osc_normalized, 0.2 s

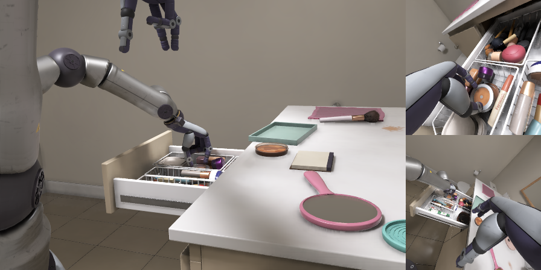R 377 -108 429, 0 0 -100, 100 8 0, 106, tips 16 -12 136, 28 115 137, 5 116 138, -11 31 88. L 768 125 54, 3 -1 -100, -97 23 -3, 16, tips 17 -25 137, 25 -78 138, 6 -36 99, -11 -31 88. Camera -147 -676 427, 74 63 -23, 64 -77 -4

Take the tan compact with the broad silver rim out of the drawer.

[0.000, 0.000, 0.000, 0.000, 0.000, 0.000, -1.00, 0.000, 0.000, 0.000, 0.000, 0.000, 0.000, 0.000, 0.000, 0.000, 0.000, 0.000, 0.000, 0.000, 0.000, 0.000, 0.000, 0.000, 0.000, 0.29, 0.000, 0.055, 0.001, 0.002, -0.055, 0.000, 0.000, 0.000, 0.000, 0.000, 0.000, 0.000]
